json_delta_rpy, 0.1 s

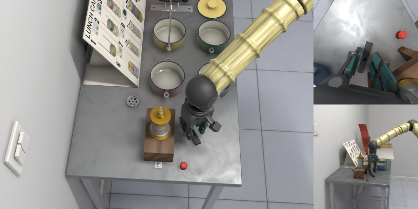R 636 -314 48, 0 0 -100, 84 54 0, 32. Base. Camera 700 206 1157, 5 -47 -88, -99 -12 1

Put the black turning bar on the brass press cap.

{"arm": {"position": {"x": -0.7, "y": 0.8, "z": -6.4}}}
